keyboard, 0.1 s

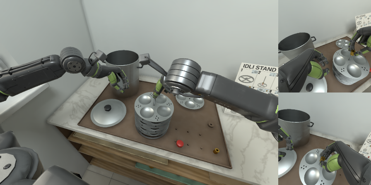R 71 333 354, -31 94 15, 43 0 90, 11, tips 15 33 124, 23 60 126, 6 57 125, -10 43 56, -22 42 51. L -68 340 393, 45 87 -20, -40 0 -92, 12, tips 15 -34 124, 24 -60 125, 6 -60 125, -10 -40 66, -22 -39 59. Base. Camera 1438, 0 68 73, 100 0 0

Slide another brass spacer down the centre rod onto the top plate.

R> x11 thumb -1 0 -1
